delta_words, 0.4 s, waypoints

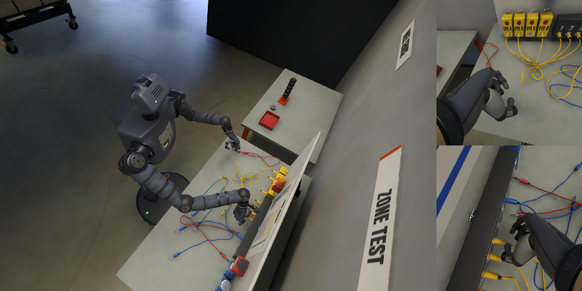R 311 1230 334, 57 82 8, -56 46 -68, 14, tips 17 27 107, 17 68 107, 6 44 73, -10 39 64, -21 39 58. L 221 1183 782, -19 89 -42, -98 -18 7, 13, tips 17 -27 106, 17 -67 108, 6 -43 74, -10 -40 66, -22 -39 59. Base. Camera 1311, 9 82 57, 99 -11 0

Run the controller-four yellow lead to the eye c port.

R left 111 up 40 near 30 tipnear 1 ccw 24 tipright 1 close 1t500500500i500499500m501500501r500501503l500500502 L right 36 down 5 near 98 tipaway 1 cw 5 tipright 10 open 1t499500500i500500500m500500500r500500499l500500500 B500500500
